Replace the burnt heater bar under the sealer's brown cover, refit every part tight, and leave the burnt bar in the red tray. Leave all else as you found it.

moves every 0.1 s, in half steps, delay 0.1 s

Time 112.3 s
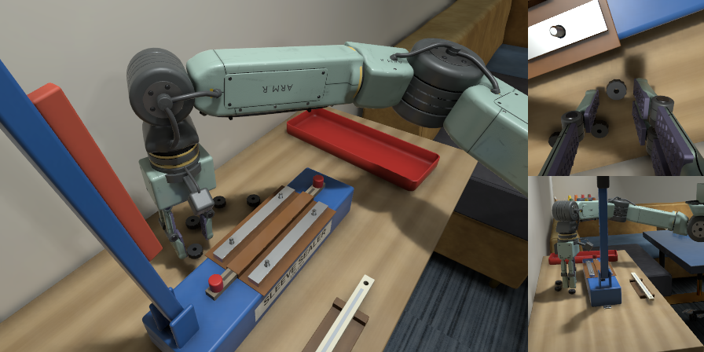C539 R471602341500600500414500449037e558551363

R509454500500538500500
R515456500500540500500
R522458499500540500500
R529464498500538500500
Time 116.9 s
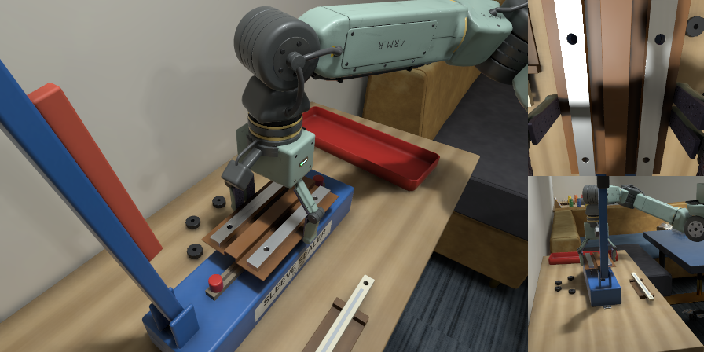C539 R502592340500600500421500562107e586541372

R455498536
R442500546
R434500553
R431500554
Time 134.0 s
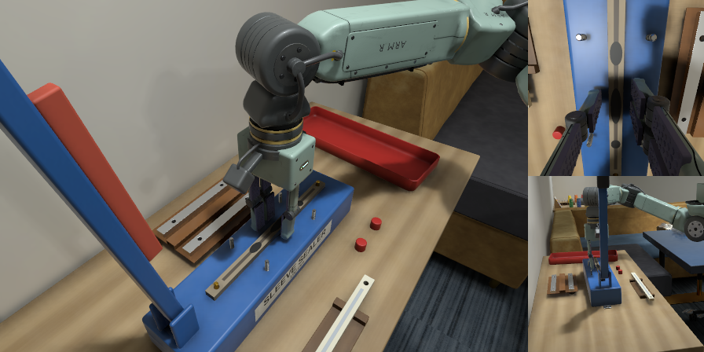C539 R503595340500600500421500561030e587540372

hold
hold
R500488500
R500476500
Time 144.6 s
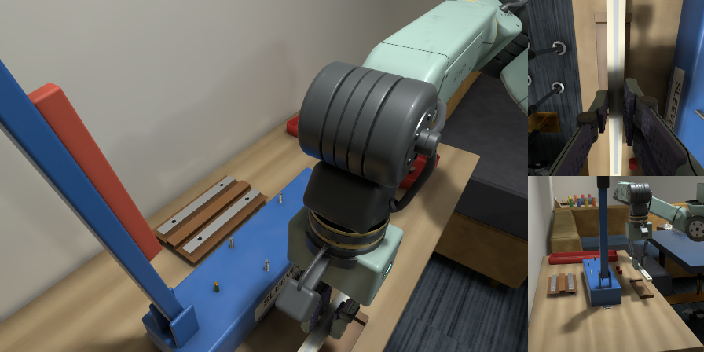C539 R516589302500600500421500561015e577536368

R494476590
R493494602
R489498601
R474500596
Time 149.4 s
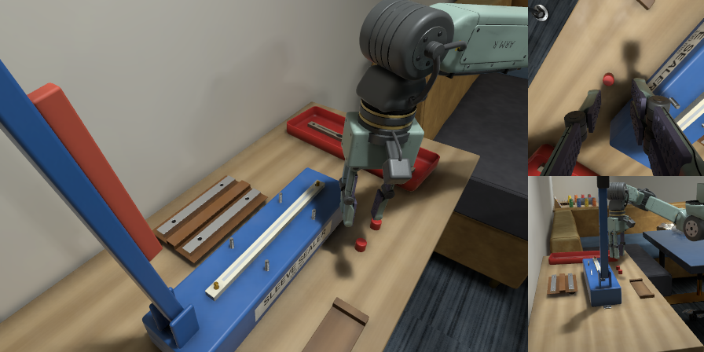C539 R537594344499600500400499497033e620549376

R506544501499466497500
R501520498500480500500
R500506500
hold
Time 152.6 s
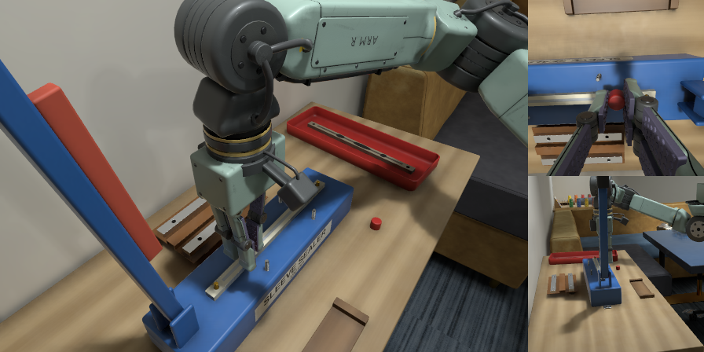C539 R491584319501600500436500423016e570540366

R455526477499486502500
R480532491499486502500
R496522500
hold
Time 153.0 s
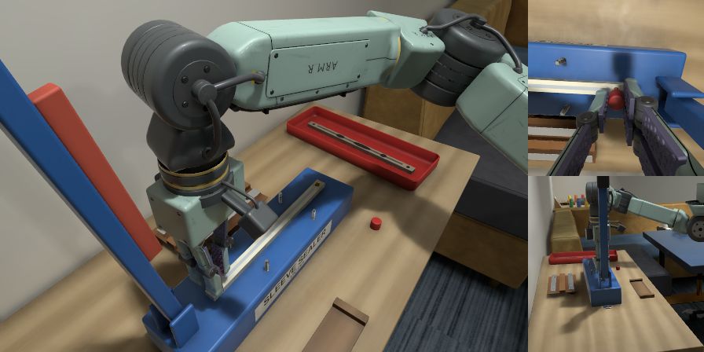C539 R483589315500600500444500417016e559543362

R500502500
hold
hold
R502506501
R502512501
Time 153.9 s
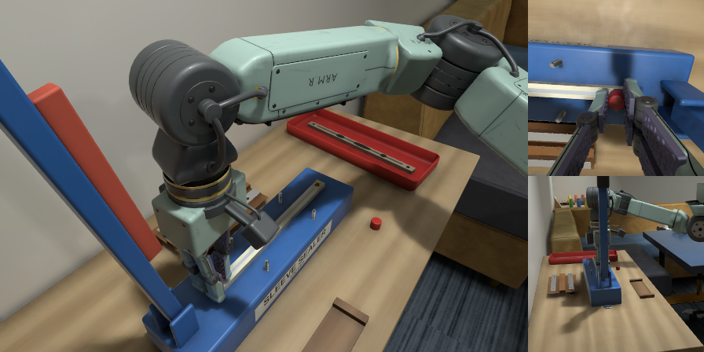C539 R484593315500600500444500417016e560545362

R500500500
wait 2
R500506500
R500510500
R500516500
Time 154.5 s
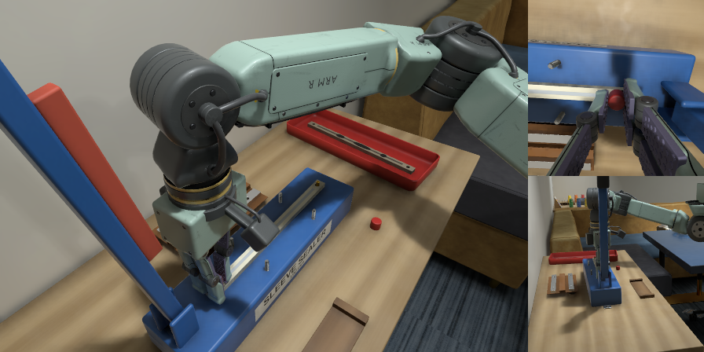C539 R484593315499600500444499417016e560545363

R500524500
R500530500501500498500
R500532500
R500534500
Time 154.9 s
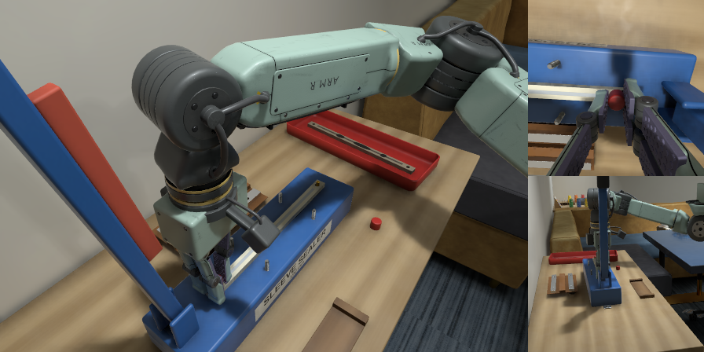C539 R484593315499600500444500417016e560545363

hold
hold
R500522500
R500512500
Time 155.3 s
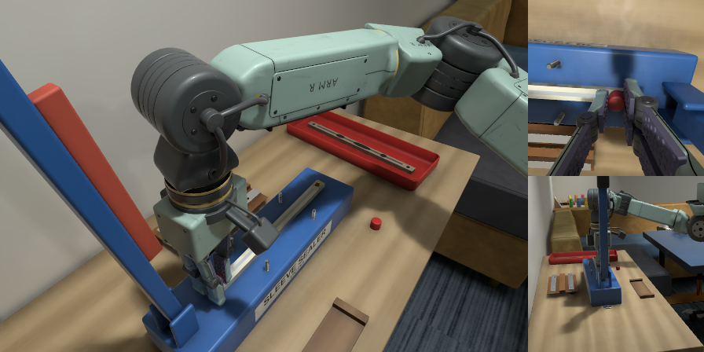C539 R484594315499600501444500417016e559545363

R500504500
R500496500
R500494500
hold
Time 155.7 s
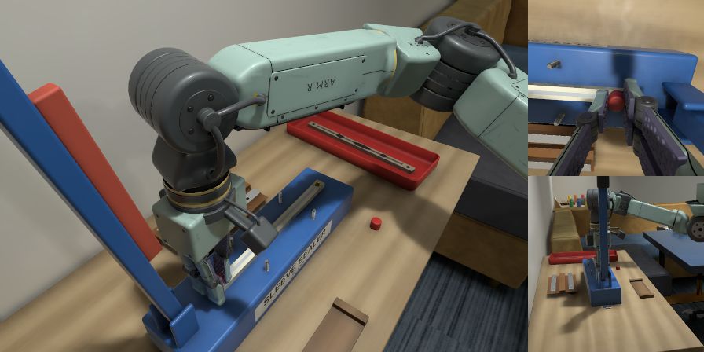C539 R484594315500600500444500417016e559545362

hold
R500496500500500500516
R500498500
hold
hold
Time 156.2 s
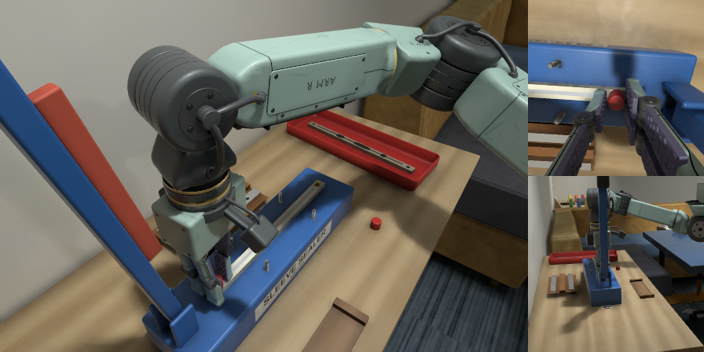C539 R484593315500600501444501417024e559545362

hold
hold
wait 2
R500486500500514500500
R504468502500530500500
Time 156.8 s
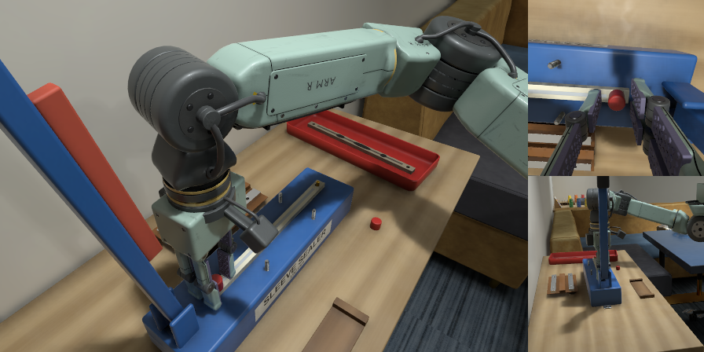C539 R484593315500600500443500418032e559545362

R517456510500538500500
R534458522500538500500e541466510
R559474538500536500500e568472525
R580488550500536500500
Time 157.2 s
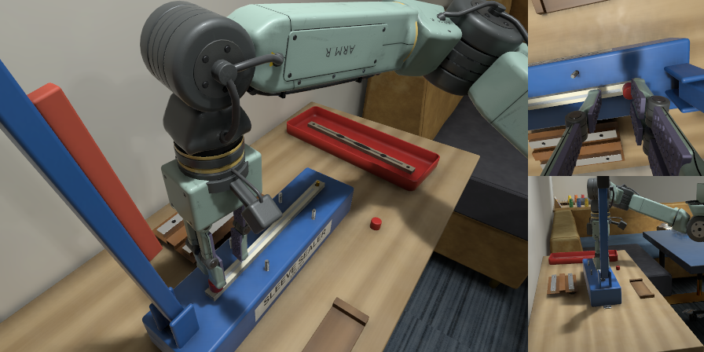C539 R489585318500600501423500436032e564539363

R590498557498538499500
R590500557498538499500
R590502557498536499500
R592502558501536498500
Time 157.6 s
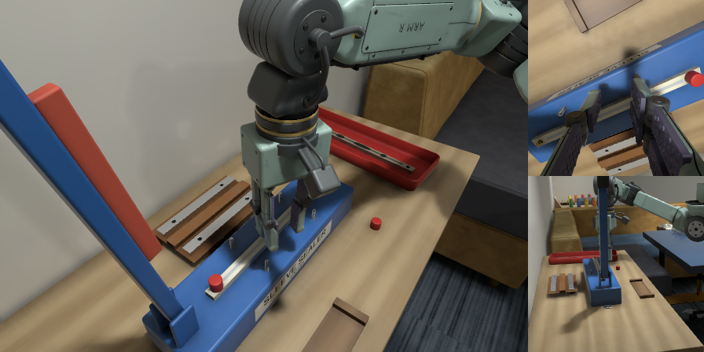C539 R508584330499600500409499459032e585537370

R592500558501536498500
R590500557499536497500
R592502558498538499500
R590508557500538500500
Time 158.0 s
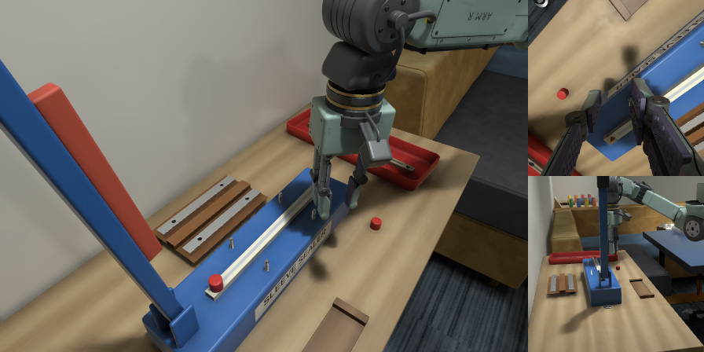C539 R527584343499600500401499485032e608538373

R587524555501538498500e604510484
R577544549499538497500
R557568535499536497500
R532580521501536498500
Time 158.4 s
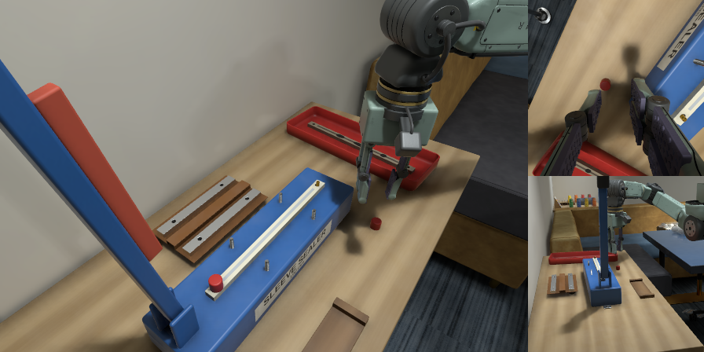C539 R544591354499600500401499514032e631541371

R516568509501536498500
R505546503500534500500
R500522500500522500500
hold
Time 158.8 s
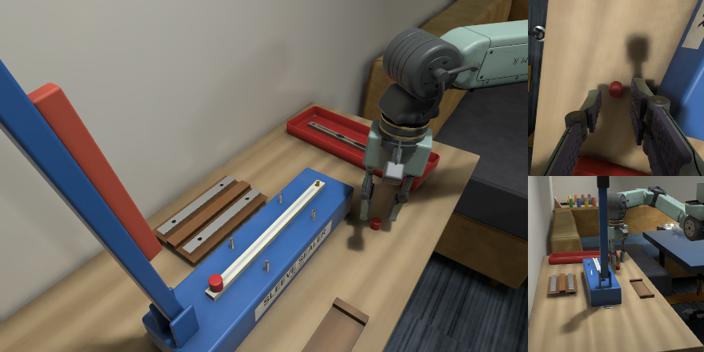C539 R548604355500600500408500538032e637545370

hold
hold
R500510500500512500500
R501522498500528500500
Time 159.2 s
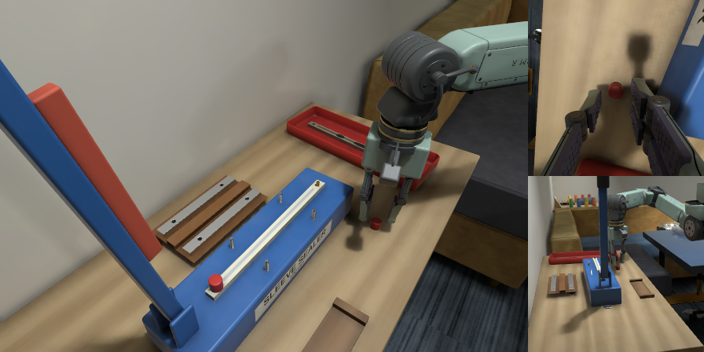C539 R547604356500600500409500540032e637545370

R501528498500534500500
R500526500500532500476
R500518500500518500500
R500508500500506500500
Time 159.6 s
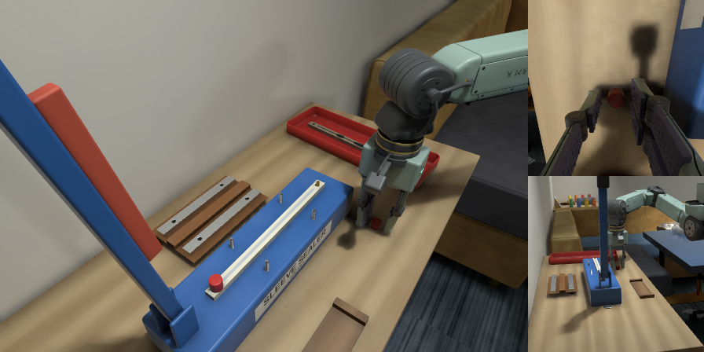C539 R548610355500600500420500560031e637545370

R500502500
hold
hold
hold
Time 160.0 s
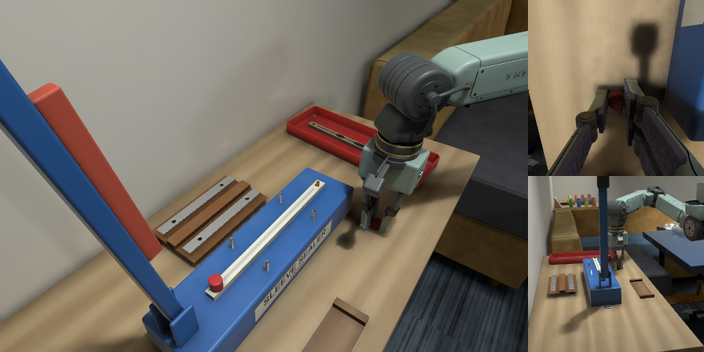C539 R548611355500600500421500561016e637545370

hold
R500484500
R500462500
R500434500
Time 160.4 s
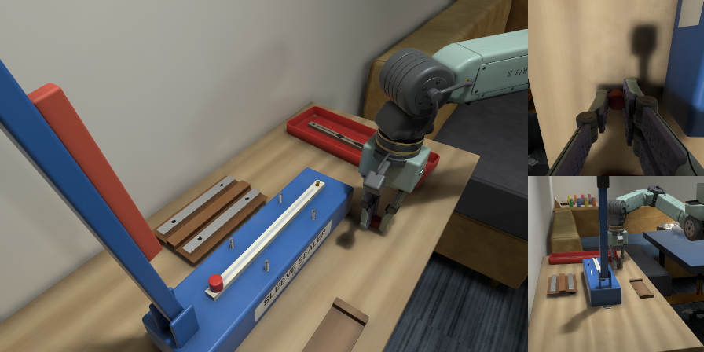C539 R548608355500600500420500561016e637544370

R497412501
R479404508
R455414517500500500500e450478508
R425442525e419502527
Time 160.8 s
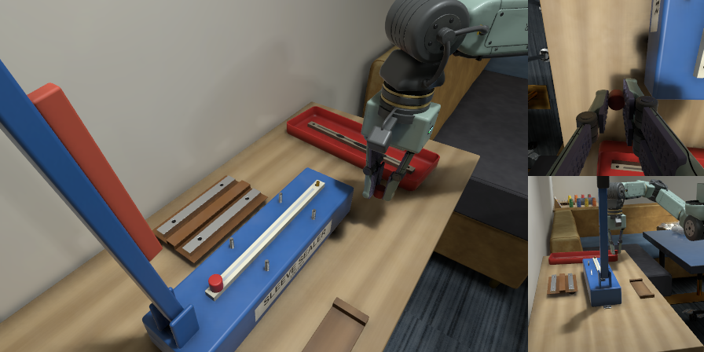C539 R545590357500600500420500561016e636537368

R406472532e403506528
R406498532
R422514526502502501500
R450524517
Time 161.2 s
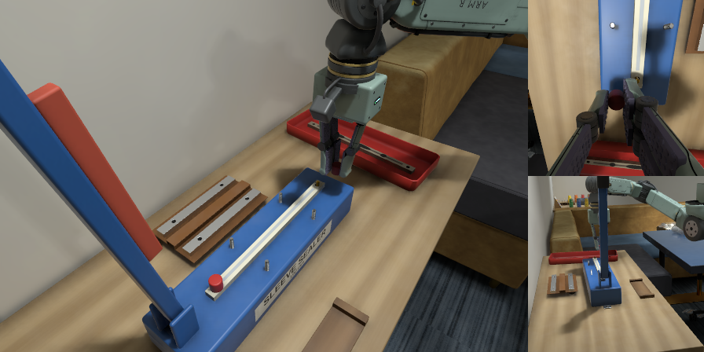C539 R527585362500600499421501561015e617537372

R476532509
R494522504
R499508502
hold
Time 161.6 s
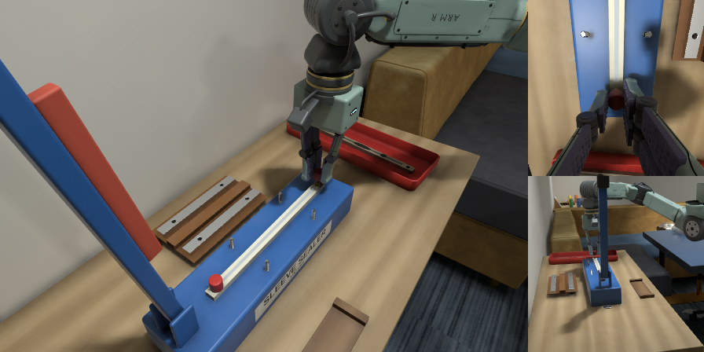C539 R522590364500600500421500561015e611539374

hold
R500508500
R501512498
R501516498
R500514500
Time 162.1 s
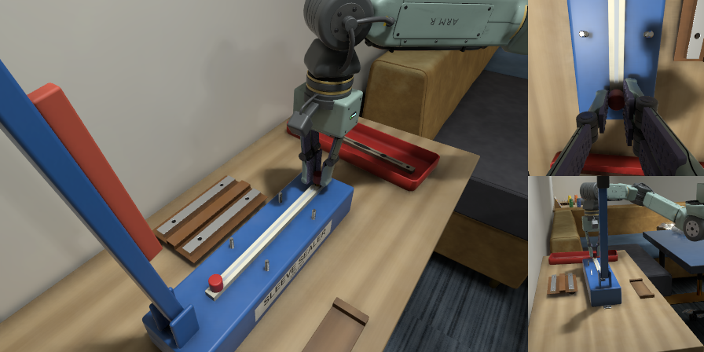C539 R522591364500600500421500561015e611540374

hold
R500502500
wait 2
R500504500
R500510500
R500518500
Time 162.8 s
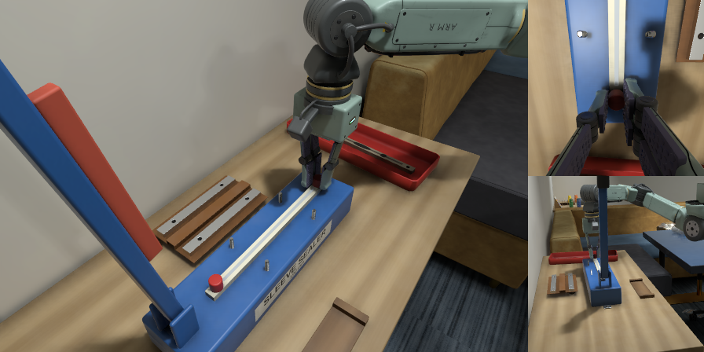C539 R522593364500600500421500561015e611541374

R500526500
R500530500
R500534500
hold
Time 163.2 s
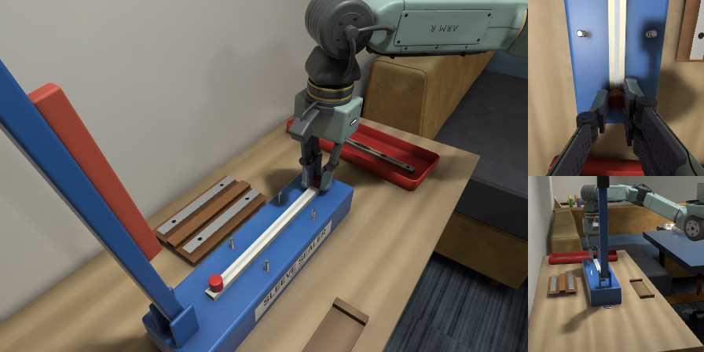C539 R522593364499600501421499561015e612541374

hold
hold
R500524500
R500514500
R500504500
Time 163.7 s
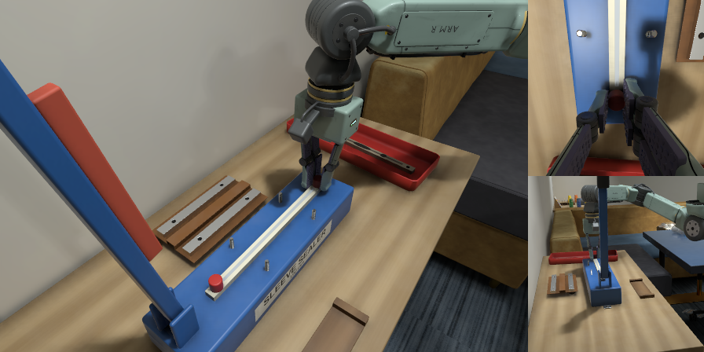C539 R522594364499600501421499561015e612541374

R500496500
R500494500
hold
hold
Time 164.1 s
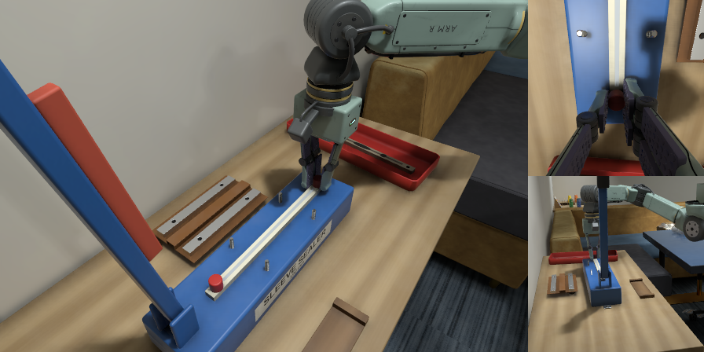C539 R522594364500600500421500561015e612541374

R500496500500500500517
R500498500
hold
hold
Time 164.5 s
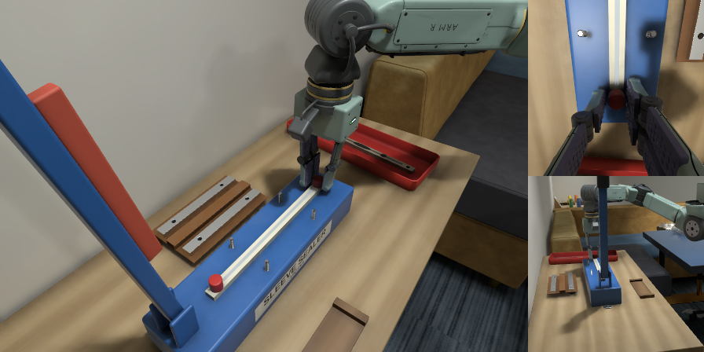C539 R522593364499600500421499561027e612541374

hold
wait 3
R500488500
R498472499
R485458500
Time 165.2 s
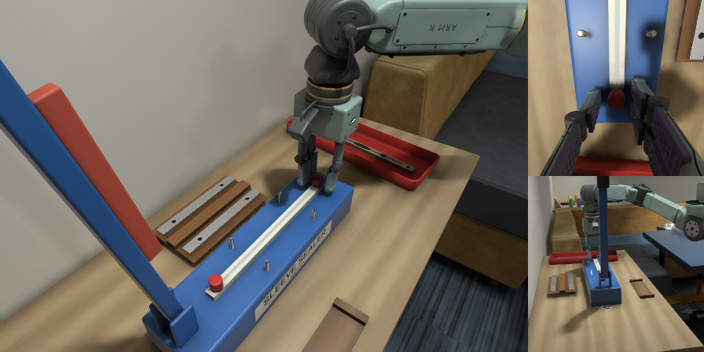C539 R522592364500600500421500561033e612541374

R466458498500500500540
R438472496499500497540
R415490494500500500540
R401500494500500500540
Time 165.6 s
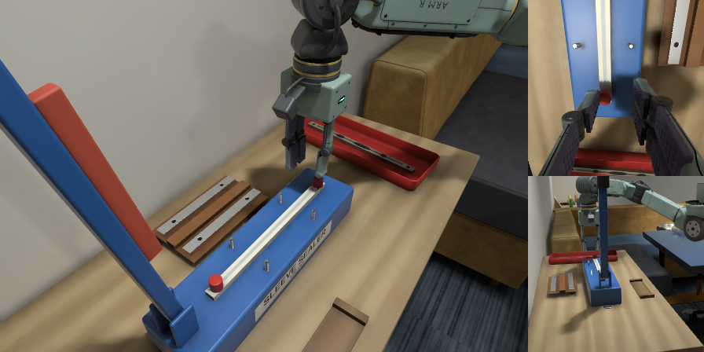C539 R515584364500600500421500561040e604537373

R401502494500500500540
R397504494502500501540
R400510493502500501540
R408528493501500503540
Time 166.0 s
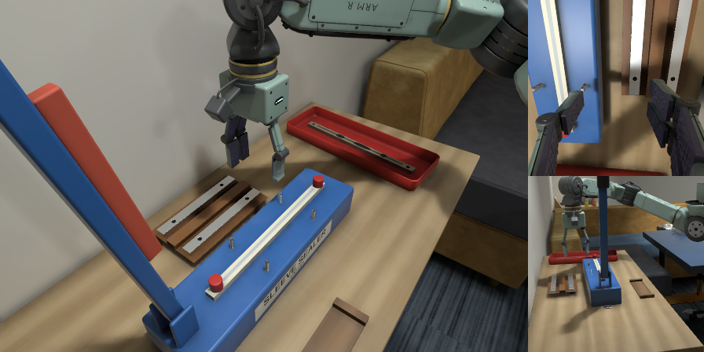C539 R493584362501600500421501561074e582537370

R418550495501500503535
R444572498
R470582499
R488568501
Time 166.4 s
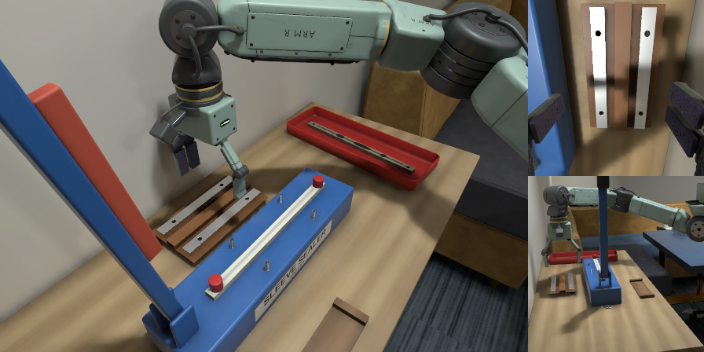C539 R477594361501600500421501561109e566543366

R496544500
R500520500
hold
hold
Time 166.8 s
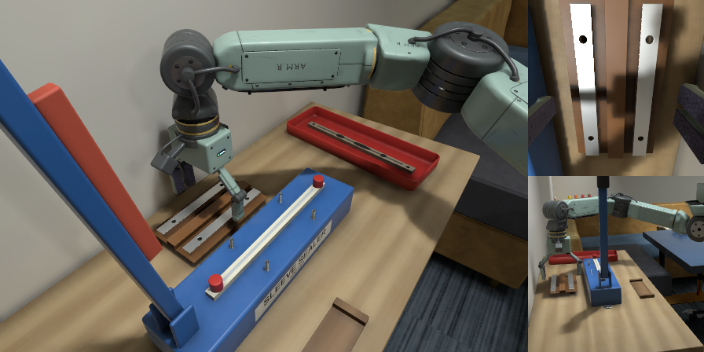C539 R475604361500600500421500561118e565548367

hold
R500508500
R500518500
R502528501
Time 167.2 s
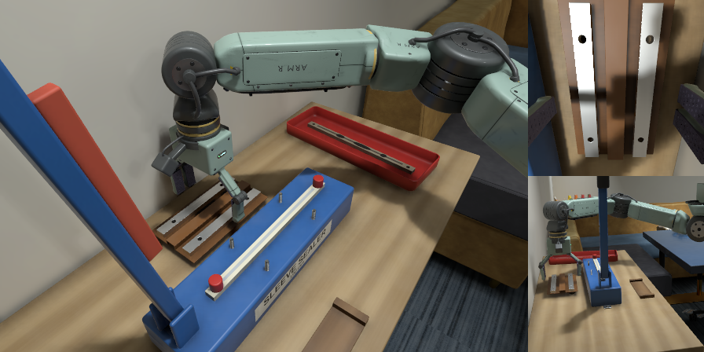C539 R475605361500600500421500561118e565548367

R502532501
R500530500
R500522500500500500484
R500512500
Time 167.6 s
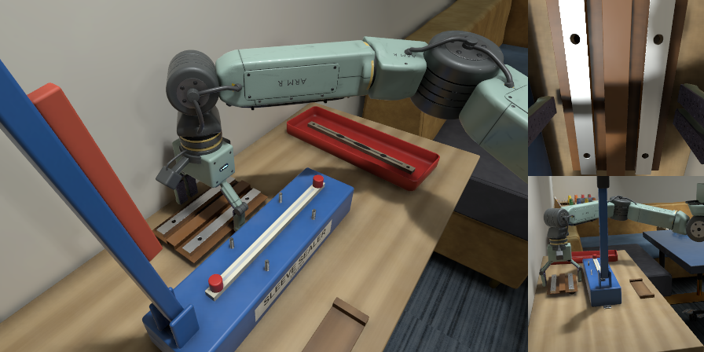C539 R475611361500600500421500561118e566551368

R500506500
hold
hold
hold
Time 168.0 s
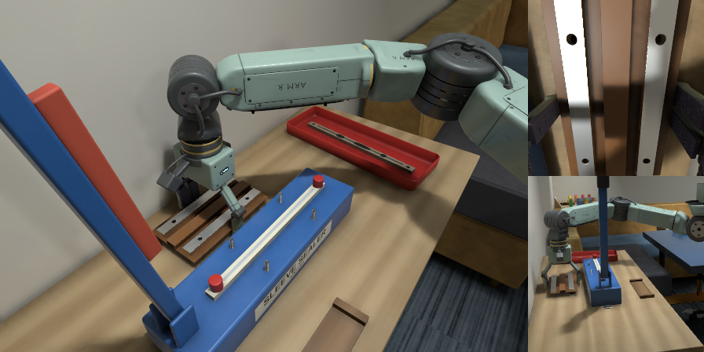C539 R475612361500600500421500561107e566552368

hold
R500492500
R500480500
R500458500
R503440499
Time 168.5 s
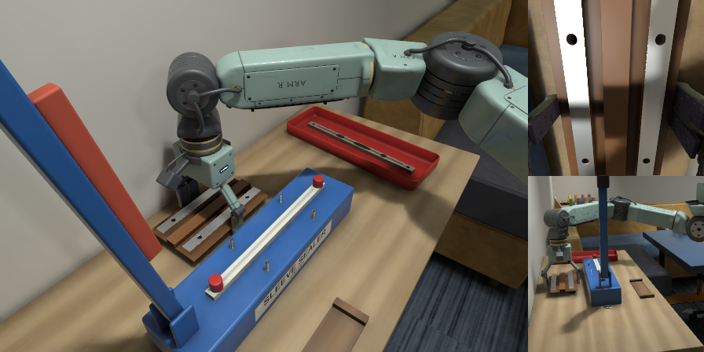C539 R475611361500600500421500561107e566551368

R506428496
R514426489
R531444477
R549464461
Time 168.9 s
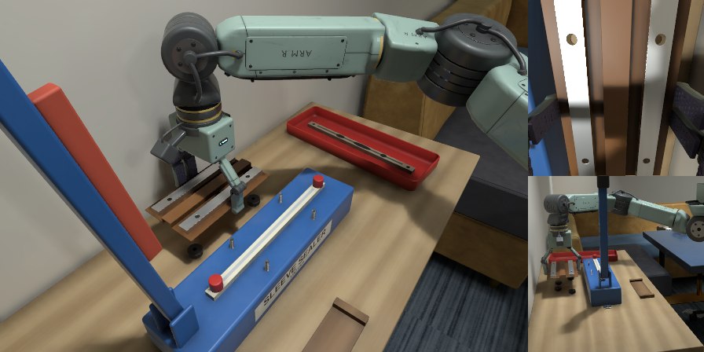C539 R477597360500600500421500561107e567545366

R560484451
R564494446
R570500444
R569500446
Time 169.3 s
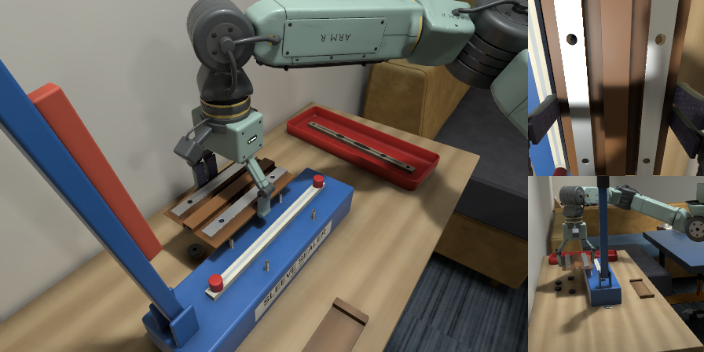C539 R489592351499600501421499561107e577540369

R557500453
R543502465
R526508477
R513512491
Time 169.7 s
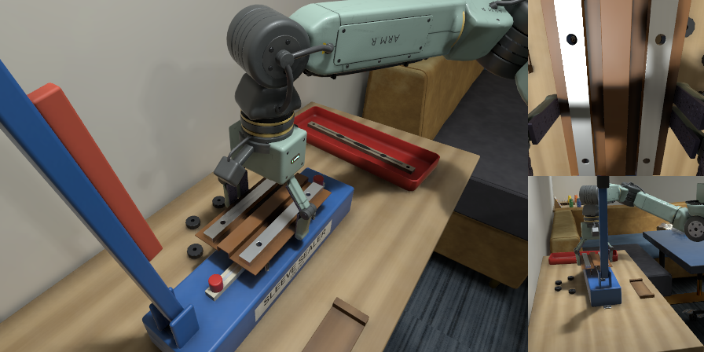C539 R501593341499600500421499561107e586538371

R503508497
R500502500
hold
hold
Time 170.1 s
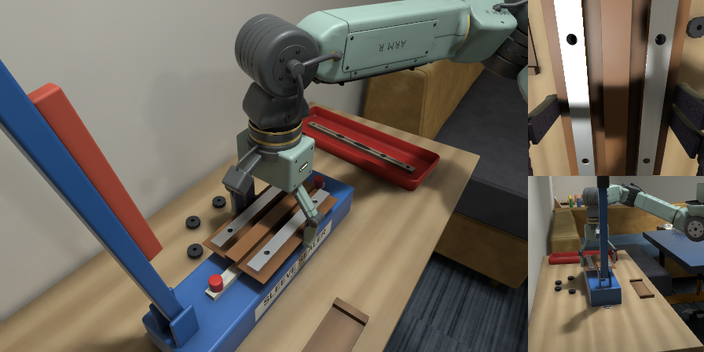C539 R503594339500600500421500561107e587538371

R500510500
R500520500
R500526500
R500524500
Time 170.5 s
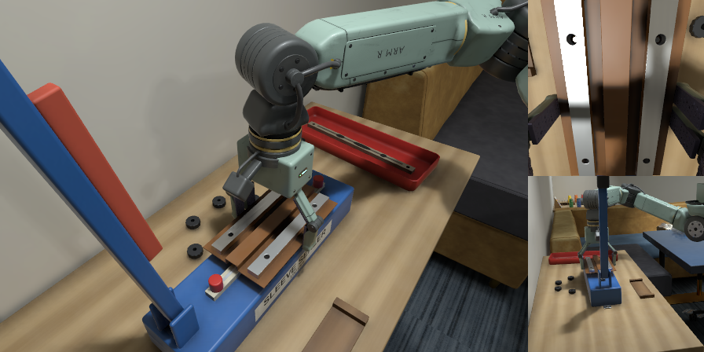C539 R503597340500600500421500561107e587539372

R500514500
hold
hold
R500502500
R500508500
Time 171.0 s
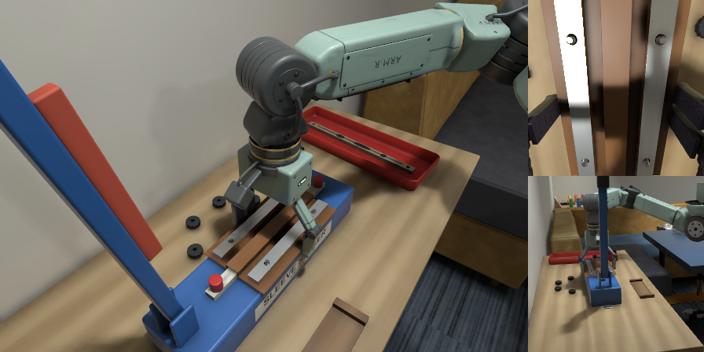C539 R503600340500600500421500561107e587541372

hold
hold
hold
R500500500500500500511
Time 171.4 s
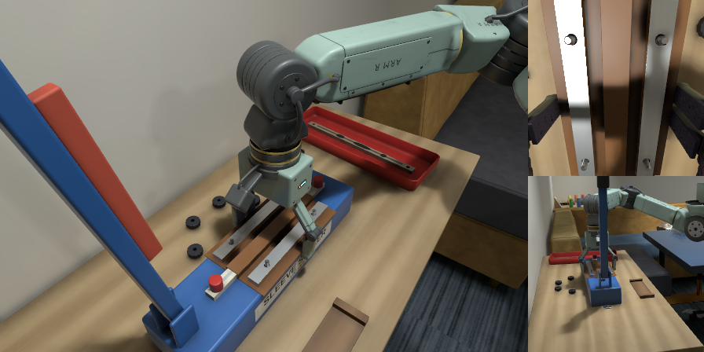C539 R503601340500600500421500561107e587541373

R500498500
hold
hold
hold
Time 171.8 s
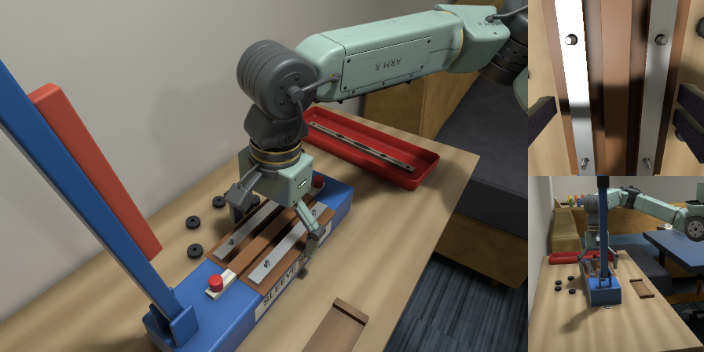C539 R503601340500600500421500561118e587541372

hold
hold
R500486500500486500500
R498470499500472500500
R491446500500466500500
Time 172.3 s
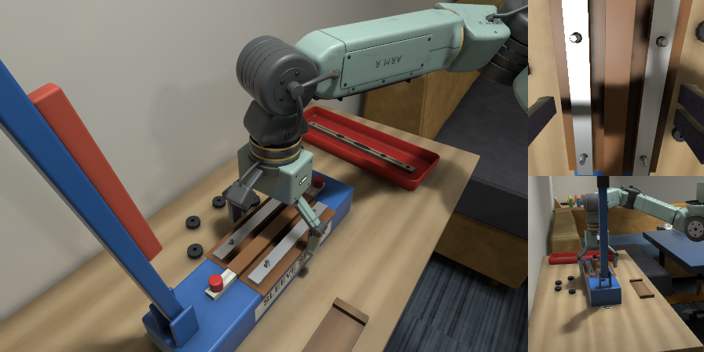C539 R503599340500600500417500556118e587541372

R478432501501466498500
R453440502501466498500
R426456503500466500460
R409482507500466500460
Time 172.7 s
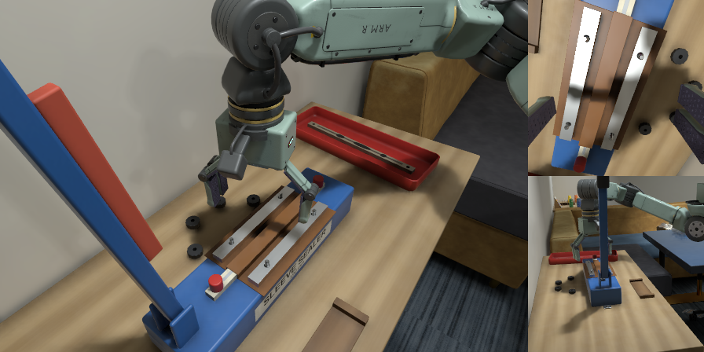C539 R495586340500600500406500533118e582538370

R404502507500466500460
R410530505502466501460
R423552504502466501460
R446572504501466503460
